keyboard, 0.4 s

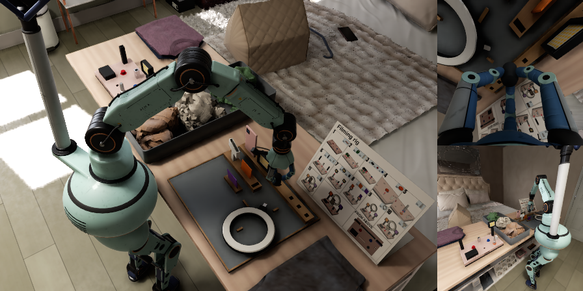R 205 1166 912, 1 100 0, 69 -1 73, 24, tips 0 -20 146, 17 9 146, -17 11 146. Base. Camera 2098, 0 74 67, 100 1 0

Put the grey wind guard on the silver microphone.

> a50 r29 w79 q10 x15
